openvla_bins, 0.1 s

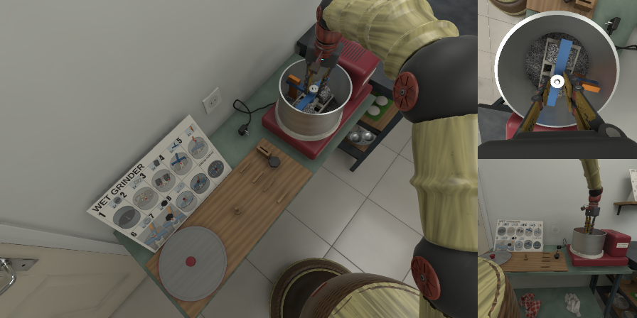R 260 -249 870, 9 40 91, -90 -36 25, 29. Base. Camera 951, -10 -40 -91

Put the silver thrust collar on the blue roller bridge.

129 129 131 128 128 128 39 128 128 128
